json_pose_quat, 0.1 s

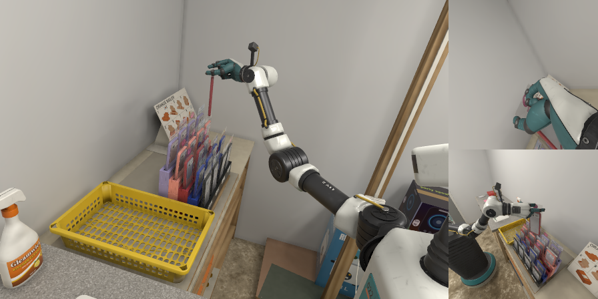R 557 -721 1399, 95 11 -29, 17 -97 17, 40, tips 15 18 124, 21 42 64, 4 104 126, -10 38 59, -21 38 54. Base. Camera 339 394 1650, 9 -89 -45, -98 -17 13
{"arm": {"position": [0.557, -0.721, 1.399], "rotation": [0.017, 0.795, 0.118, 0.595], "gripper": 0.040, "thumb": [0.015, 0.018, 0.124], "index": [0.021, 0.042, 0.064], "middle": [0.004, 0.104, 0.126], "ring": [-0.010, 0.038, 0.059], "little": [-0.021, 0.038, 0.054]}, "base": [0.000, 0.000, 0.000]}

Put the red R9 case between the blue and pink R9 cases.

{"arm": {"position": [0.557, -0.762, 1.393], "rotation": [0.049, 0.794, 0.039, 0.604], "gripper": 0.025, "thumb": [0.014, 0.027, 0.123], "middle": [0.004, 0.095, 0.127], "little": [-0.021, 0.037, 0.054]}}
